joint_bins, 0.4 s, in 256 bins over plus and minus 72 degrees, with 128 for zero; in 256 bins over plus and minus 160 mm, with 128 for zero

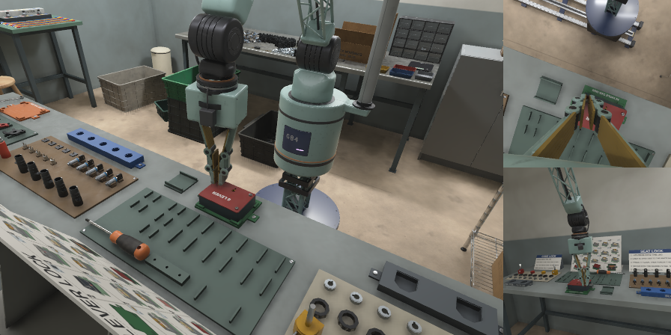R joints -2 33 114 0 34 169, 715 21 915, 0 0 -100, -22 98 0, 7. Torso joints 69. Base. Camera 1242 420 1386, -72 -41 -56, -52 85 5

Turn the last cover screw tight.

128 128 128 128 128 70 32 128 128 128 128
